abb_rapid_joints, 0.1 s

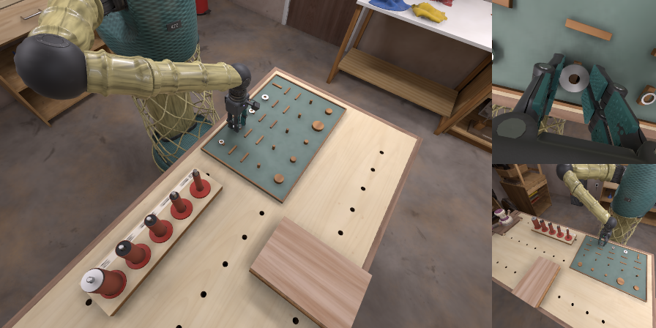R joints 104 24 60 120 -90 -64 -103, 565 20 935, -1 -1 -100, 26 -97 0, 34. Torso joints 739. Base. Camera 1072 -382 1697, -37 35 -86, 63 78 4
MoveAbsJ [103.6,24.4,60.4,119.8,-90.3,-63.6,-103.0], vmax, fine, tool0;
g_MoveTo 33.6;
Set_torso [738.8];
Set_base [0.0,0.0,0.0];

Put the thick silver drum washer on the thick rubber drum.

MoveAbsJ [104.4,24.6,60.7,120.1,-89.4,-63.9,-103.3], vmax, fine, tool0;
g_MoveTo 0.3;
